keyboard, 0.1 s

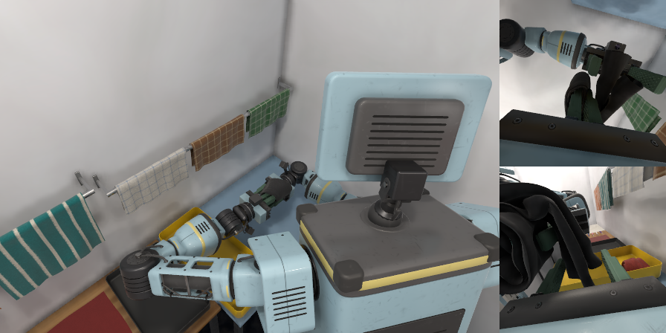R 67 893 738, -70 1 -71, -71 0 70, 65. L 110 839 723, 77 4 64, -64 3 77, 6. Base. Camera 1099, 2 70 72, 100 -2 0

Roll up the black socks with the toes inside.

R> x3 L> x2
